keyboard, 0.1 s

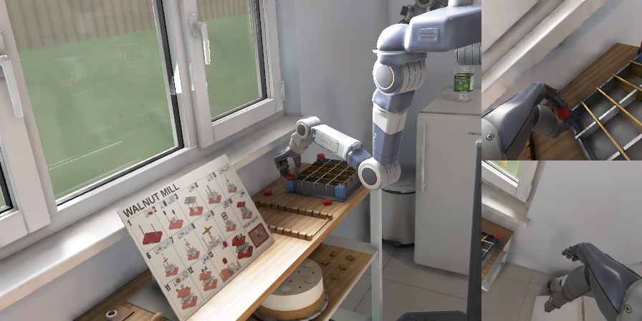R 580 284 1881, 0 100 0, -65 0 76, 96, tips 15 -12 123, 21 106 124, 4 106 125, -13 107 122, -28 104 102. L 118 640 1621, 3 100 7, 71 3 -70, 21, tips 15 -28 123, 24 -64 126, 6 -63 125, -10 -44 56, -22 -42 51. Base. Camera 706, -3 33 94, 99 10 0

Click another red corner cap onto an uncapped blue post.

L> a1 f1 x15
